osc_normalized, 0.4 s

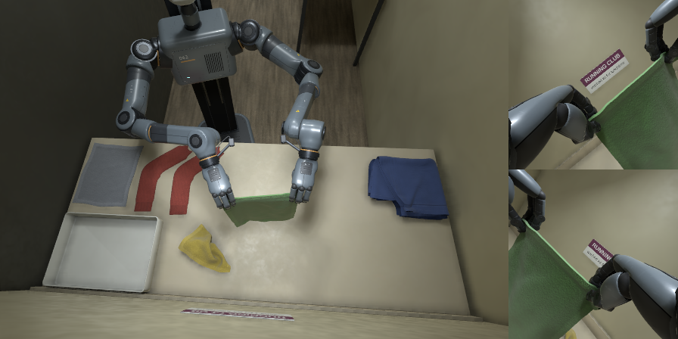R 747 -2 342, 44 7 -90, 89 11 44, 0, tips 17 43 123, 24 57 125, 6 56 125, -13 50 121. L 783 211 342, 40 -20 -90, -82 35 -44, 0, tips 18 -42 122, 24 -56 123, 6 -51 125, -13 -49 121. Base. Camera 1009 54 1196, -38 5 -92, 22 97 -4

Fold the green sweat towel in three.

[0.070, 0.006, -0.164, 0.009, -0.030, -0.069, 1.00, 0.000, 0.000, 0.000, 0.000, 0.000, 0.000, 0.000, 0.000, 0.000, 0.000, 0.000, 0.000, 0.080, 0.003, -0.164, 0.025, -0.039, 0.007, 1.00, 0.000, 0.000, 0.000, 0.000, 0.000, 0.000, 0.000, 0.000, 0.000, 0.000, 0.000, 0.000, 0.000, 0.000, 0.000]
